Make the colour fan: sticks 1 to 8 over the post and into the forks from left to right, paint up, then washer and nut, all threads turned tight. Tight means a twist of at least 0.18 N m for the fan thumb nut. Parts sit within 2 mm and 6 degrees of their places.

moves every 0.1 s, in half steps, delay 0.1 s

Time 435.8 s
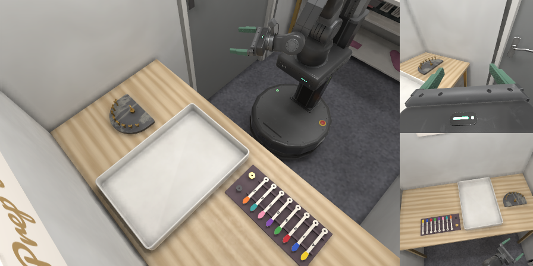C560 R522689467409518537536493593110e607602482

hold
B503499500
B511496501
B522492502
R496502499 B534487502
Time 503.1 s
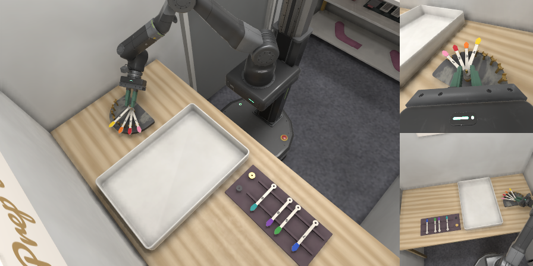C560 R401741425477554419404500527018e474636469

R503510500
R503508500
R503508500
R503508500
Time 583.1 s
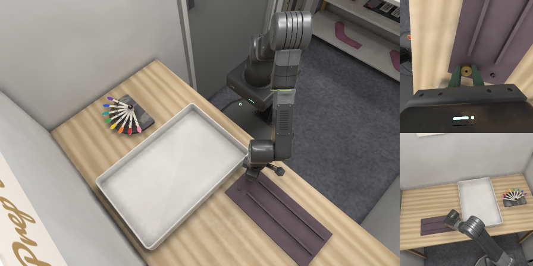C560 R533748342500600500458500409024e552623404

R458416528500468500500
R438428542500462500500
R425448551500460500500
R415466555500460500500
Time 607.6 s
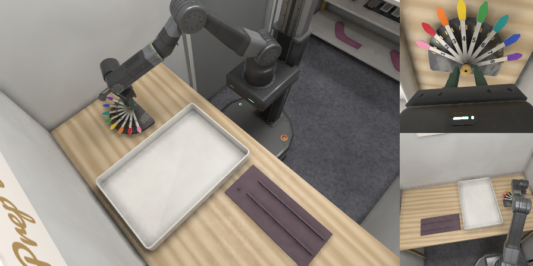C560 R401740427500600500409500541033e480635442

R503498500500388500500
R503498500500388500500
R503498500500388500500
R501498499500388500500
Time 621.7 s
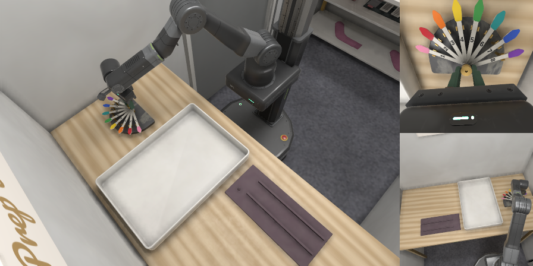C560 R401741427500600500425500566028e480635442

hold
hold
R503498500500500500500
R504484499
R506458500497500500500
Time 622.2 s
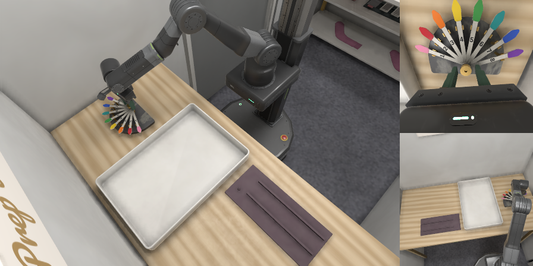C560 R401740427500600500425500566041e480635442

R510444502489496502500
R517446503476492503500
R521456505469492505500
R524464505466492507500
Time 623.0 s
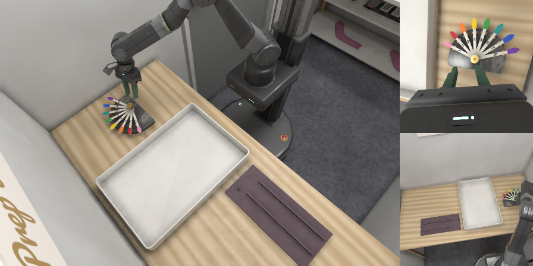C560 R410723429490591461419515556041e495619457

R539470510471502522500
R539470510472506523500
R541470508477510525500
R541472511481512526500
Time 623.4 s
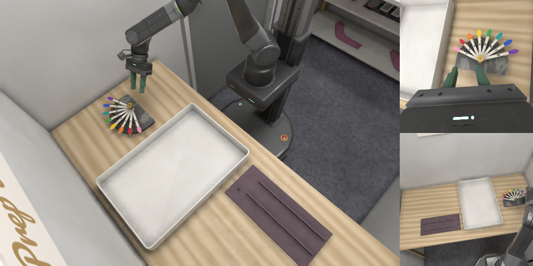C560 R418717431472578444419512557041e506611464

R541472511484512526500
R538474511488514525500
R536476510494514520500
R535478508497510514500
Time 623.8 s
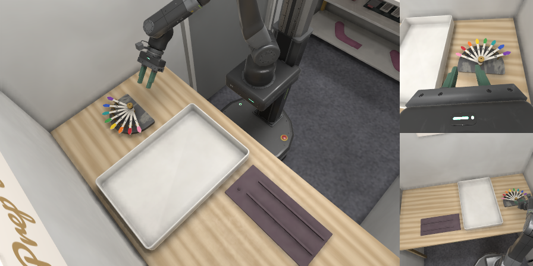C560 R426711433453566442423503564041e519605468

R525484506500504508500
R511492503
R504498499500500500500
hold
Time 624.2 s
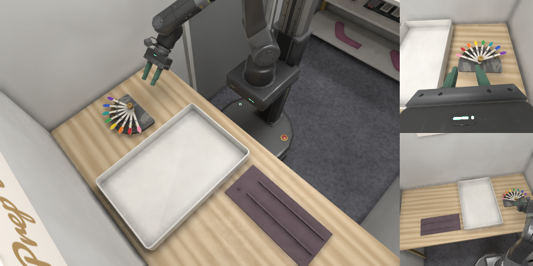C560 R429709434450564442425500566041e524603468

hold
hold
hold
hold
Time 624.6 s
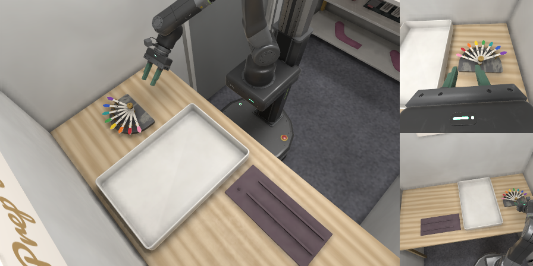C560 R429709434450564442425500566041e524603468

hold
hold
hold
hold
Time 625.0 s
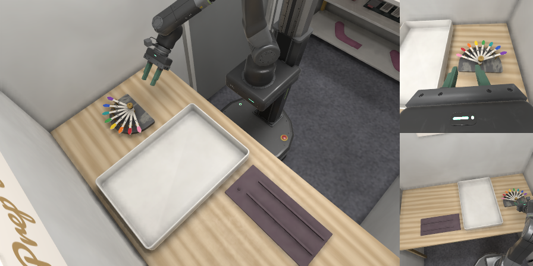C560 R429709434450564442425500566041e524603468

done
